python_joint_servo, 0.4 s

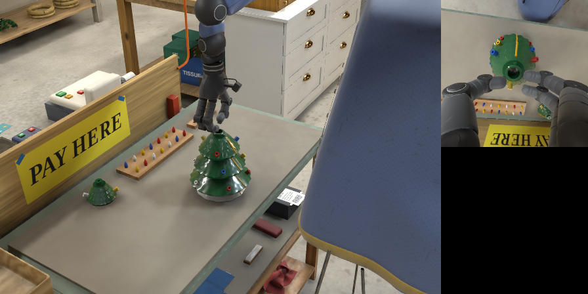R joints 104 48 -118 121 -70 1 68, 628 -263 247, -2 2 -100, -4 100 2, 28, tips 0 -26 159, 15 25 161, -15 25 160. Torso joints 863. Base. Camera -151 899 1070, 46 -70 -54, -85 -53 -3
arm.servo_j([1.820, 0.841, -2.055, 2.115, -1.221, 0.012, 1.192])
arm.gripper.move(0.028)
arm.move_thumb(0.000, -0.026, 0.159)
arm.move_index(0.015, 0.025, 0.161)
arm.move_middle(-0.015, 0.025, 0.160)
torso.move(0.863)
base.move(0.000, 0.000, 0.000)

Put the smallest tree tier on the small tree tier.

arm.servo_j([1.770, 0.701, -2.010, 1.952, -1.225, 0.028, 1.578])
arm.gripper.move(0.020)
arm.move_thumb(0.000, -0.022, 0.159)
arm.move_index(0.015, 0.020, 0.161)
arm.move_middle(-0.015, 0.020, 0.160)
torso.move(0.864)
